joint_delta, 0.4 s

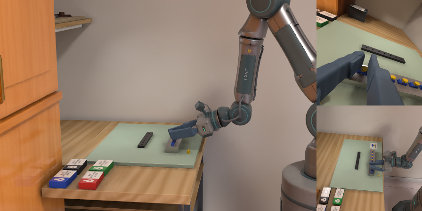R joints 13 28 144 152 63 -1, 565 -18 64, 91 22 -34, 26 -96 8, 12. Torso joints 47. Base. Camera -192 1583 536, 44 -87 -21, -89 -45 -1

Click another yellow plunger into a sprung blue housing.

R498502501502500501497 B500500500
